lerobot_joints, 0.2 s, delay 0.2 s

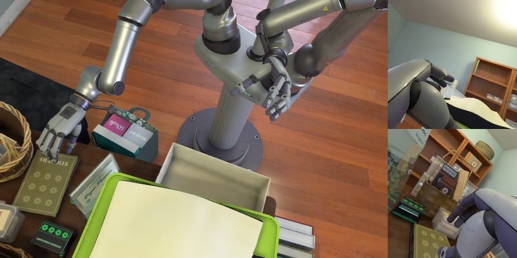R joints -5 59 74 -4 -21 -16, 807 -157 120, 55 16 -82, 80 16 58, 47, tips 17 20 137, 25 83 138, 5 84 138, -15 84 134. L joints -42 7 140 60 -89 8, 442 205 408, 97 -9 -24, -21 -83 -52, 106, tips 17 12 136, 28 -115 137, 6 -116 138, -18 -116 134. Camera 927 358 1033, -44 -27 -86, -66 75 10
{"right_j1.pos": -4.9, "right_j2.pos": 58.5, "right_j3.pos": 73.7, "right_j4.pos": -3.7, "right_j5.pos": -21.0, "right_j6.pos": -15.6, "right_grip.pos": 45, "right_thumb_x.pos": 16.5, "right_thumb_y.pos": 19.7, "right_thumb_z.pos": 136.7, "right_index_x.pos": 25.4, "right_index_y.pos": 83.1, "right_index_z.pos": 138.2, "right_middle_x.pos": 5.5, "right_middle_y.pos": 83.6, "right_middle_z.pos": 137.8, "right_ring_x.pos": -14.8, "right_ring_y.pos": 84.3, "right_ring_z.pos": 134.1, "left_j1.pos": -42.1, "left_j2.pos": 7.2, "left_j3.pos": 139.9, "left_j4.pos": 60.1, "left_j5.pos": -89.2, "left_j6.pos": 7.7, "left_grip.pos": 100, "left_thumb_x.pos": 16.5, "left_thumb_y.pos": 12.1, "left_thumb_z.pos": 135.8, "left_index_x.pos": 28.4, "left_index_y.pos": -114.9, "left_index_z.pos": 137.3, "left_middle_x.pos": 5.5, "left_middle_y.pos": -115.6, "left_middle_z.pos": 137.8, "left_ring_x.pos": -17.6, "left_ring_y.pos": -116.0, "left_ring_z.pos": 133.8}

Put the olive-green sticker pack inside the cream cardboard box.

{"right_j1.pos": -2.3, "right_j2.pos": 68.4, "right_j3.pos": 59.8, "right_j4.pos": -19.9, "right_j5.pos": -16.1, "right_j6.pos": -9.7, "right_grip.pos": 45, "right_thumb_x.pos": 16.6, "right_thumb_y.pos": 19.2, "right_thumb_z.pos": 137.1, "right_index_x.pos": 25.3, "right_index_y.pos": 83.3, "right_index_z.pos": 138.2, "right_middle_x.pos": 5.5, "right_middle_y.pos": 83.7, "right_middle_z.pos": 137.9, "right_ring_x.pos": -15.2, "right_ring_y.pos": 84.1, "right_ring_z.pos": 134.0, "left_j1.pos": -42.0, "left_j2.pos": 7.2, "left_j3.pos": 139.9, "left_j4.pos": 60.0, "left_j5.pos": -89.1, "left_j6.pos": 7.7, "left_grip.pos": 100, "left_thumb_x.pos": 16.5, "left_thumb_y.pos": 12.1, "left_thumb_z.pos": 135.8, "left_index_x.pos": 28.4, "left_index_y.pos": -114.9, "left_index_z.pos": 137.3, "left_middle_x.pos": 5.5, "left_middle_y.pos": -115.6, "left_middle_z.pos": 137.8, "left_ring_x.pos": -17.6, "left_ring_y.pos": -116.1, "left_ring_z.pos": 133.8}
